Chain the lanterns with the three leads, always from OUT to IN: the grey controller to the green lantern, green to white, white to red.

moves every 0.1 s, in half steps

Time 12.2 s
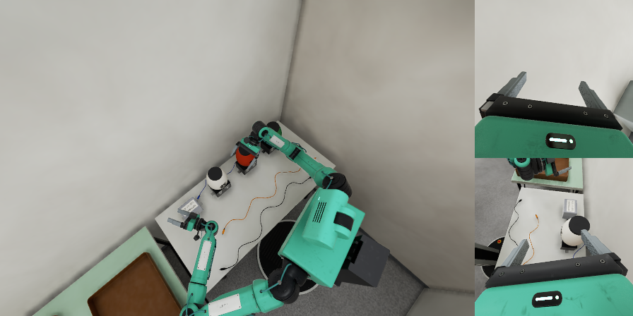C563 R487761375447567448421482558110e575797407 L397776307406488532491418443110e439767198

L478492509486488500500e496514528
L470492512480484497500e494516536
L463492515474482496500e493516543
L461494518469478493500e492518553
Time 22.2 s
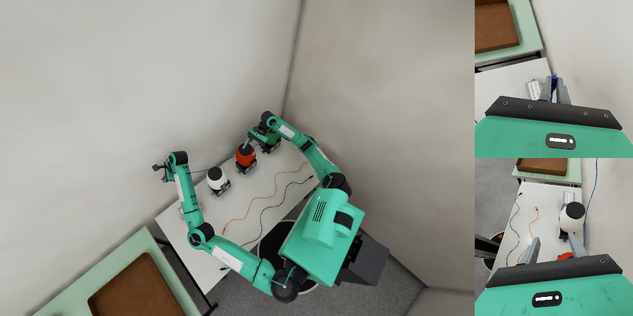C563 R499761392447567448421483559059e594791416 L385754349439577484475500597011e443747275

L466390474493520531500
L467390475495520532500
L469388475495520532500
L473386478497522532500e486456461
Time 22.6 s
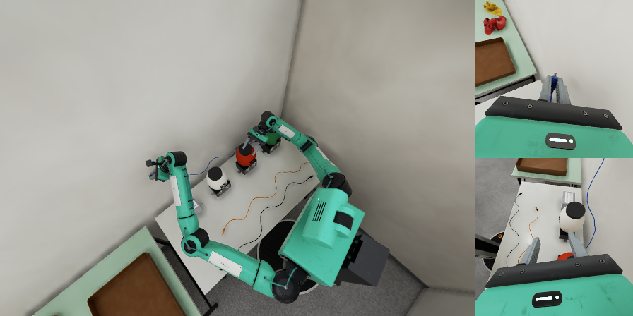C563 R499761392447567448421483559059e594791416 L377731344421561492489500599011e440739267

L477384480499522534500e486458457
L479384481499520534500
L480384483501520533500
L480382485503520533500
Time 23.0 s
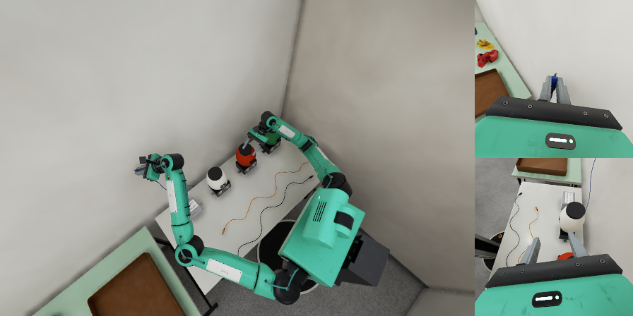C563 R499761392447567448421483559059e594790416 L372707341409540504505500600011e437730258

L484380485503520533500
L486380484503520533500
L490380486505520533500
R502498498 L492380487507520531500
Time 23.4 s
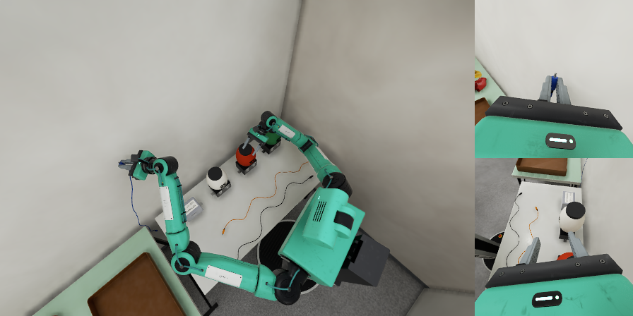C563 R499761392447567448421483559059e594790416 L369682339403518519519500598011e436723251

L496380489507520531500
L496384487510520530500
L498388490510518530500
L500392490510516528500
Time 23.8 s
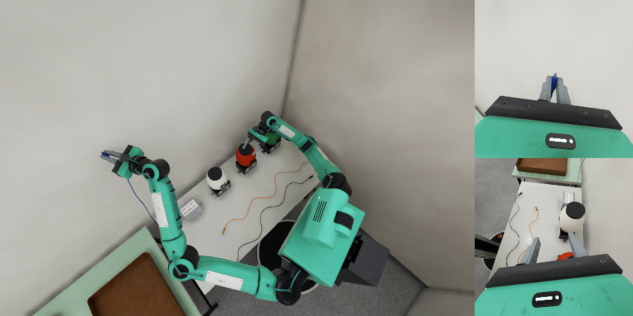C563 R499761392447567448421483559059e594790416 L367658337406496532533500595011e437717247

L501396492510516526500
L503402492510516524500
L505408493509514522500
L505412493509514522500
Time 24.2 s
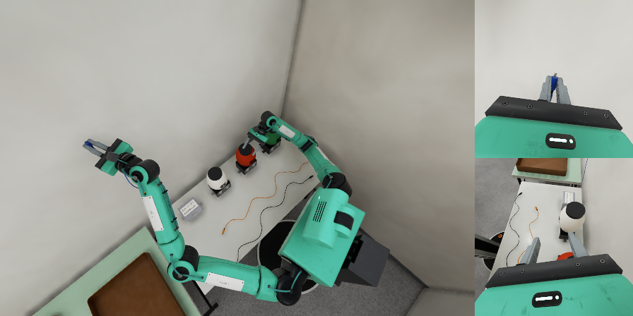C563 R499761392447567448421483559059e594790416 L367637336412477542543500590011e439711247

L507416493509512520500
L507422493511512518500
L507426493509512518500
L505430493510510516500
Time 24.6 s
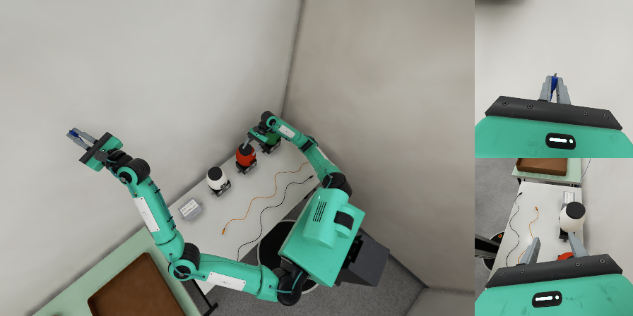C563 R499761392447567448421483559059e594790416 L368621336420463547551500586011e441706249

L507434493508508515500
L507440493508508513500
L507446493508508511500
L507450493508508511500
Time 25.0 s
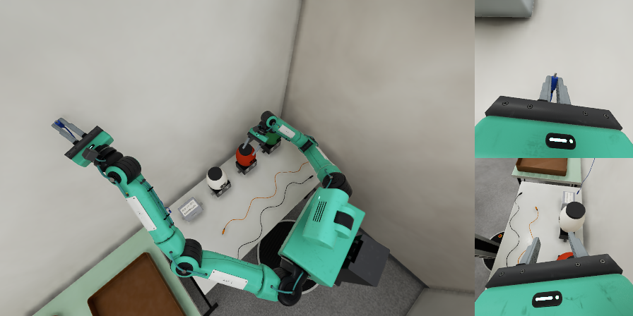C563 R499761392447567448421483559059e594790416 L369609335427453549556500583011e445700252

L507454493507506509500
L505460495505506509500
L507464495505506507500
L505470495505504505500
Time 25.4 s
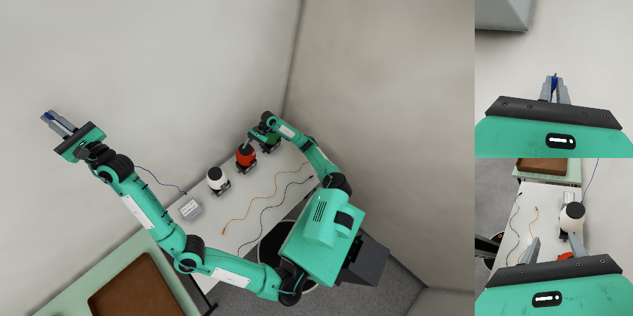C563 R499761392447567448421483559059e594790416 L369600335432447551560500580011e448695254

L505480495503502505500
hold
hold
hold
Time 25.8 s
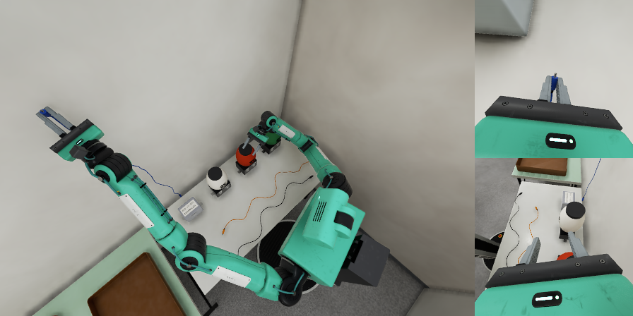C563 R499761392447567448421483559059e594790416 L370598335434445551560501580011e450693255

hold
hold
R503496496 L507500495
R503496494
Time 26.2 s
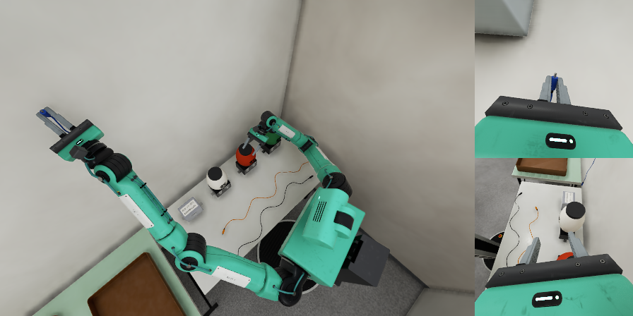C563 R499761392447567448421483559059e594790416 L370598334434445551560501580011e449693255

hold
hold
hold
hold
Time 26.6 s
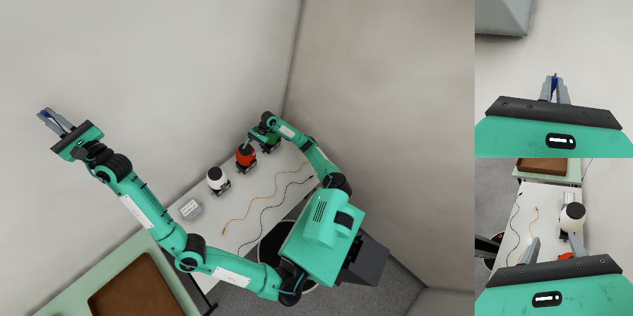C563 R499761391447567448421483559059e594790416 L370598334434445551560500580011e449693255

hold
hold
hold
hold
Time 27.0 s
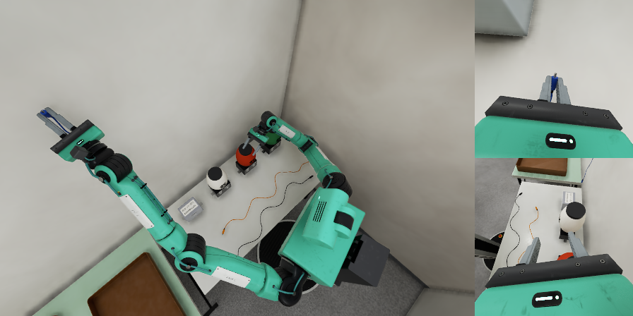C563 R499761391447567448421483559059e594790416 L370598334434445551560500580011e449693255

hold
hold
hold
hold
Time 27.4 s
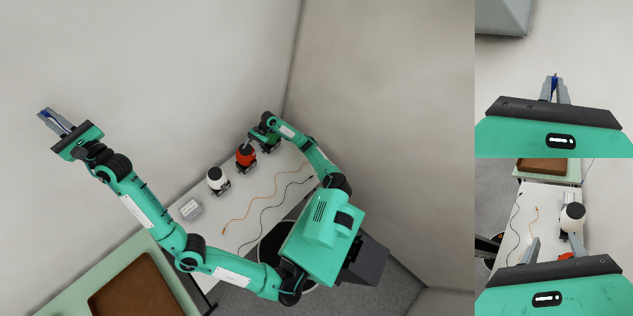C563 R499761391447567448421483559059e594790416 L370598334434445551560500580011e449693255

hold
hold
hold
hold
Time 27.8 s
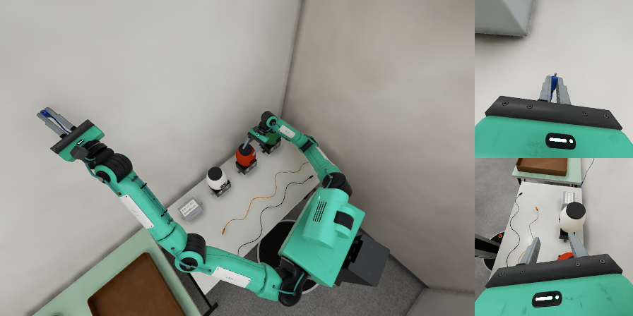C563 R499761391447567448421483559059e594790416 L370598334434445551560500580011e449693255

hold
hold
hold
hold
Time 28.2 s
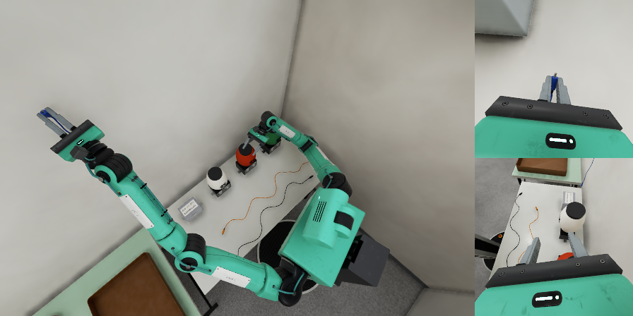C563 R499761391447567448421483559059e594790416 L370598334434445551560500580011e449693255

hold
hold
hold
hold
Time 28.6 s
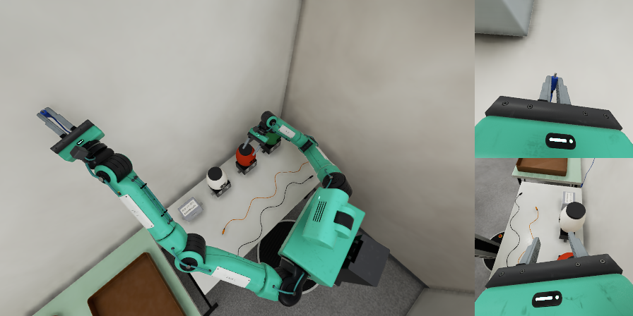C563 R499761391447567448421483559059e594790416 L370598334434445551560500580011e449693255

hold
hold
hold
hold
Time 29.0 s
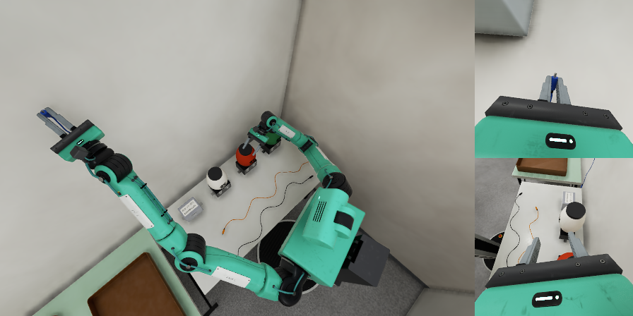C563 R499761391447567448421483559059e594790416 L370598334434445551560500580011e449693255

hold
hold
hold
hold
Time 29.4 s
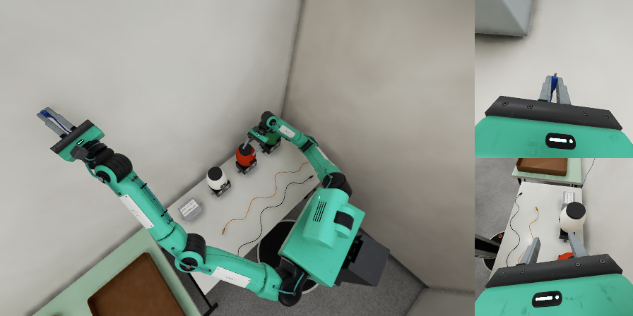C563 R499761391447567448421483559059e594790416 L370598334434445551560500580011e449693255

hold
hold
hold
hold
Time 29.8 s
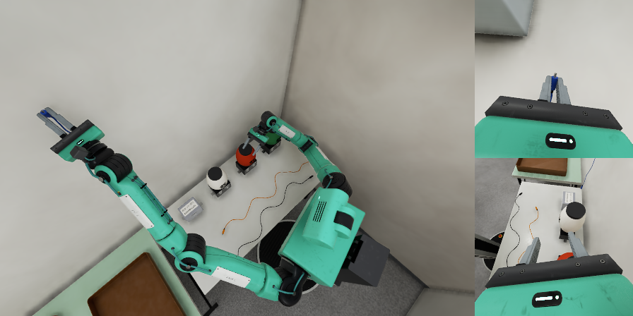C563 R499761391447567448421483559059e594790416 L370598334434445551560500580011e449693255

hold
hold
hold
hold
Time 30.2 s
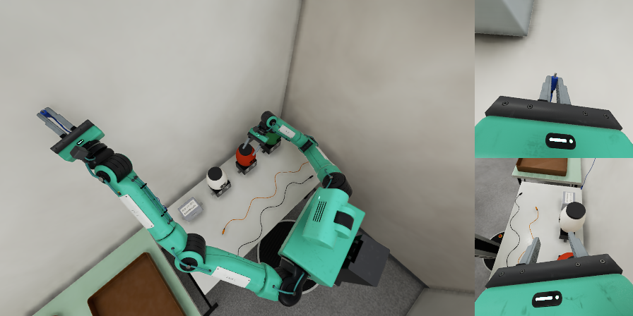C563 R499761391447567448421483559059e594790416 L370598334434445551560500580011e449693255

hold
hold
hold
hold
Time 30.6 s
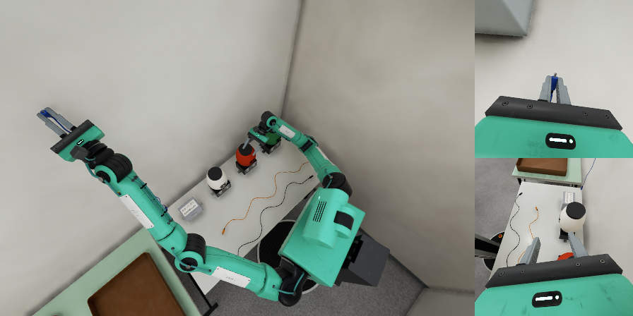C563 R499761391447567448421483559059e594790416 L370598334434445551560500580011e449693255

hold
hold
hold
hold
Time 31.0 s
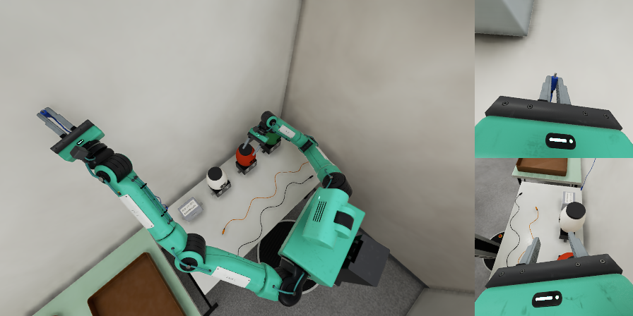C563 R499761391447567448421483559059e594790416 L370598334434445551560500580011e449693255

hold
hold
hold
hold
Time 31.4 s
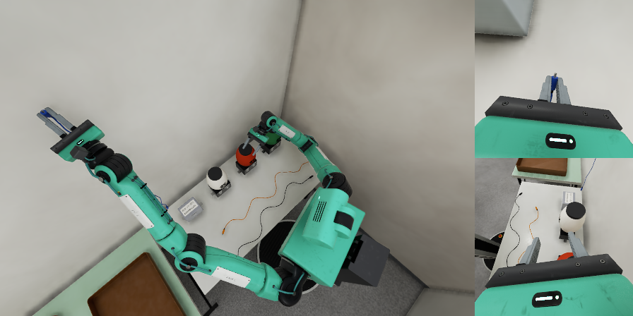C563 R499761391447567448421483559059e594790416 L370598334434445551560500580011e449693255

hold
hold
hold
hold
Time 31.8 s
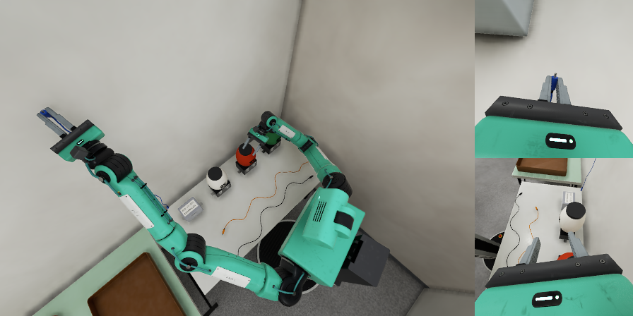C563 R499761391447567448421483559059e594790416 L370598334434445551560500580011e449693255

L517486482500502500500
L529474468500504500500
L539466455500504498500
L542468452500506500500
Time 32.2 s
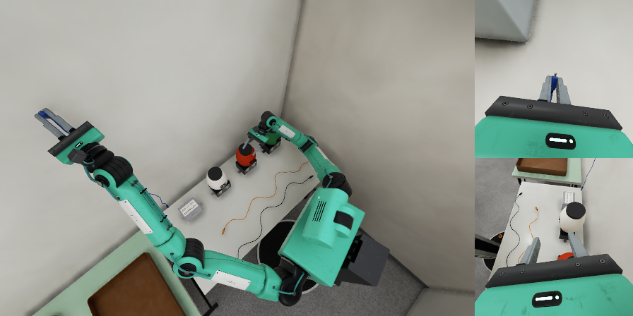C563 R499761391447567448421483559059e594790416 L374594330434445552562500579011e448692249

L544474454498506500500
L542482454498506498500
L544484454498506498500
L544484452
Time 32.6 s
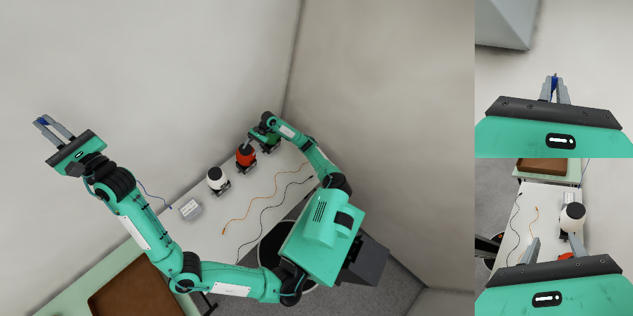C563 R499761391447567448421483559059e594790416 L383590320436447555565500576011e446691239

L544486452498504500500
L546490452498506498500
L546494452498506498500
L544496450498506498500
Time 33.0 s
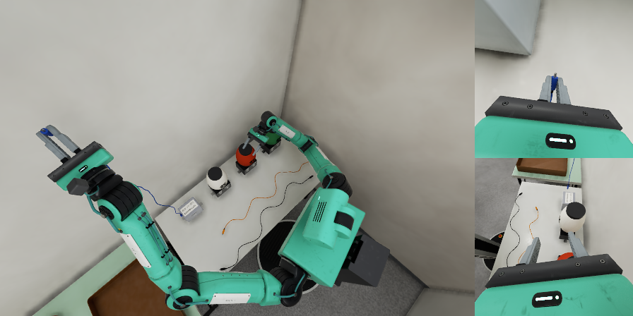C563 R499761391447567448421483559059e594790416 L392588311437448558568500574011e445692229

L544496450498506498500
L544498452496506497500
L546500452496506497500
L546500452498506498500
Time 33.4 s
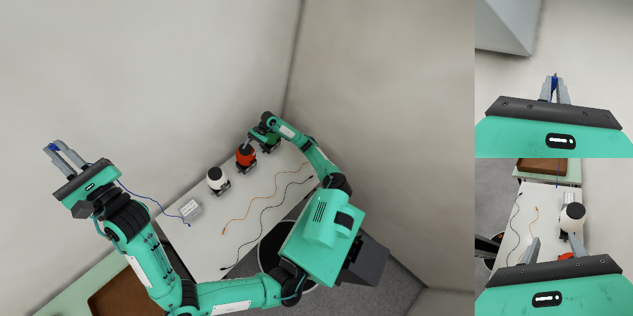C563 R499761391447567448421483559059e594790416 L399588302438450561570500571011e445693219

L546502452498504498500
L544504454496504497500
L541504456496506497500
L539504459
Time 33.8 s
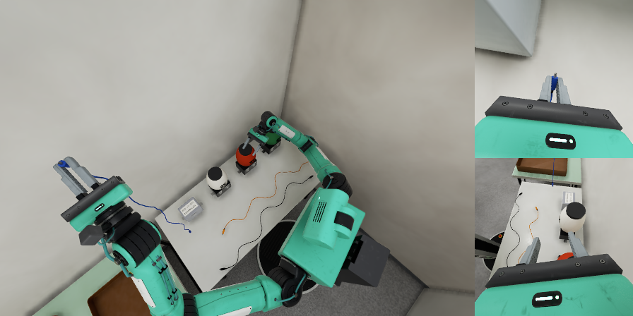C563 R499761391447567448421483559059e594790416 L409589291440453565573500568011e445695210

L524502473498502500500
hold
hold
hold
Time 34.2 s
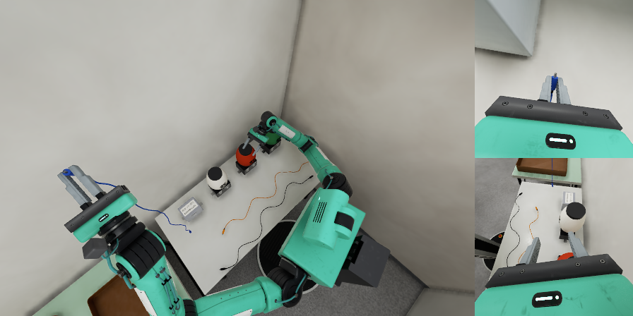C563 R499761391447567448421483559059e594790416 L412589288441454566574501567011e446696207

hold
hold
L505496497
hold
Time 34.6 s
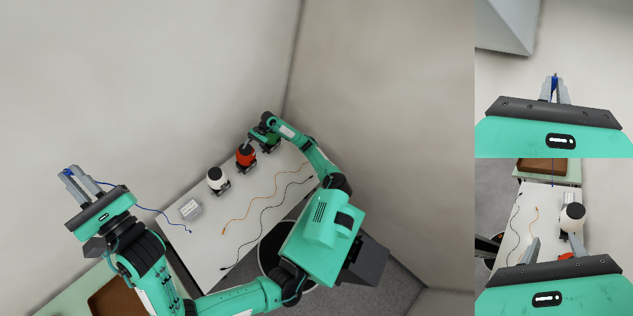C563 R499761391447567448421483559059e594790416 L412589288441454566574501567011e446696207

hold
hold
L515518508498504498500
L528542518495506495500
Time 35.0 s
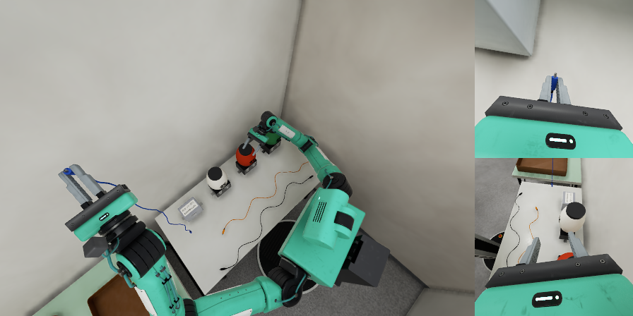C563 R499761391447567448421483559059e594790416 L413590289441454566575500567011e446696207

L544566531491510493500
L558578541489514490500
L569580549487516490500
L576576556487516492500
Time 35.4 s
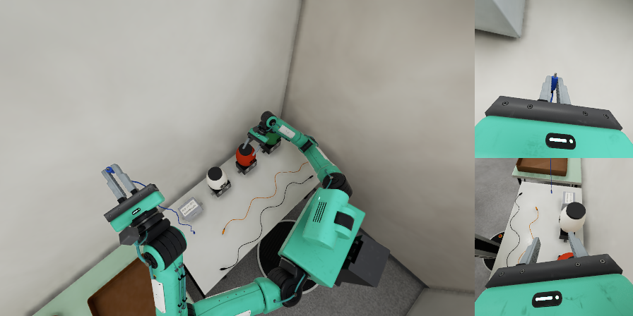C563 R499761391447567448421483559059e594790416 L423606297444463574580500560011e443702204

L582566559487516492500
L586558562489516492500
L591550563489516494500
L593546565489516494500
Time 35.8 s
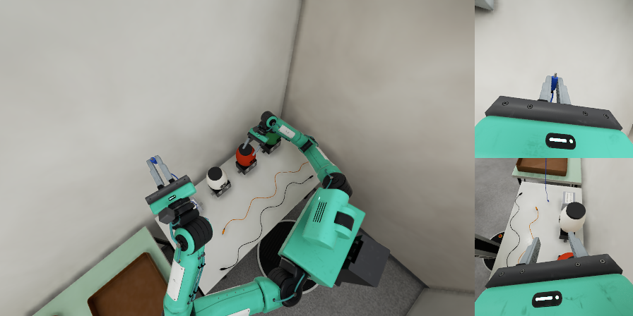C563 R499761391447567448421483559059e594790416 L441619310451472583586500551011e442702207

L595538565489514494500
L595532565489514494500
L597532564488516496500
L596536561488516496500
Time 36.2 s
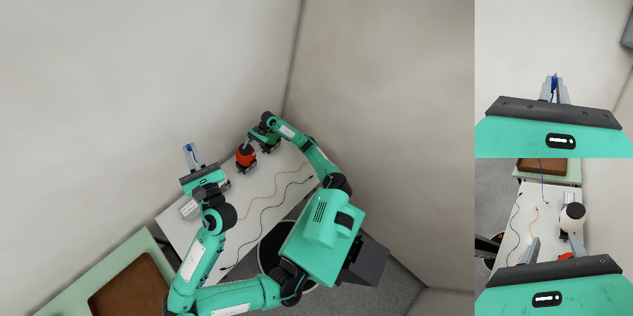C563 R499761391447567448421483559059e594790416 L460627324460481589591500541011e443698216

L594546557487514494500
L589556552483514493500
L586568544481512493500
L582578535479512493500
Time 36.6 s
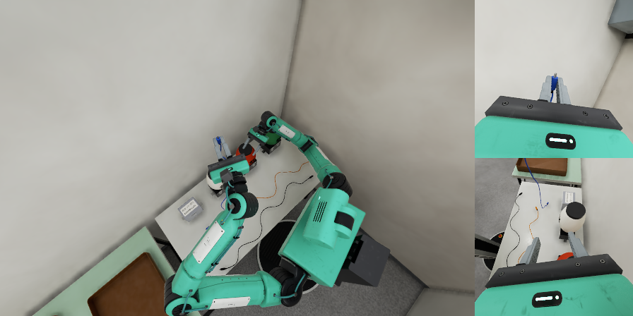C563 R499761391447567448421483559059e594790416 L479639335468493595595500532011e445693226

L575590526475510492500e506492525
L566598516473510492500
L560604507471508491500
L552610502469506491500
